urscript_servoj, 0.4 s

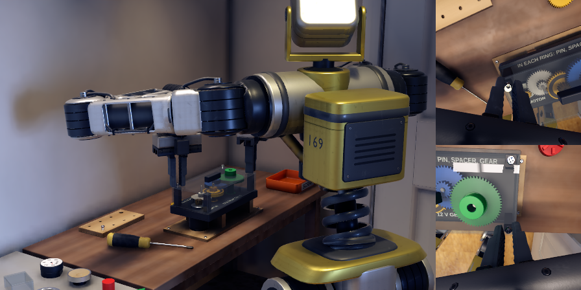R joints 87 25 -93 97 -94 86 -154, 439 -65 127, 1 0 -100, 71 -71 0, 13. L joints 80 43 -85 110 -98 91 -118, 413 155 126, 0 0 -100, -7 -100 0, 13. Torso joints 378. Base. Camera -1038 776 600, 87 -44 -24, -45 -89 0
servoj([1.5170, 0.4430, -1.6196, 1.6861, -1.6325, 1.5017, -2.6795]) # right
rq_move(226) # right
servoj([1.3951, 0.7507, -1.4806, 1.9125, -1.7048, 1.5823, -2.0527]) # left
rq_move(226) # left
set_torso([0.378])
set_base([0.000, 0.000, 0.0000])

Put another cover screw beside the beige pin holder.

servoj([1.4085, 0.7496, -1.4972, 1.9096, -1.6965, 1.5760, -2.6855]) # left
rq_move(253) # left
set_base([0.000, 0.000, 0.0002])
